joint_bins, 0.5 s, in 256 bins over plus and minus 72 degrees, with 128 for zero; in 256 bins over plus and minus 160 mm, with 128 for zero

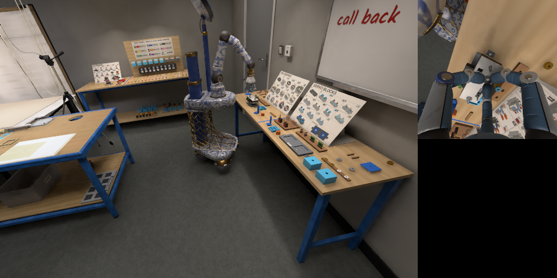R joints -42 11 -30 134 9 37 -17, 366 73 829, 1 0 -100, 93 38 0, 12, tips 0 -14 132, 12 7 133, -12 7 132. Torso joints 430. Base. Camera 429 -1674 1392, -25 81 -53, 97 24 -9

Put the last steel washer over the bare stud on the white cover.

127 129 129 129 129 126 130 0 128 128 128 128 128 128 128 128 128 128 128 128 128
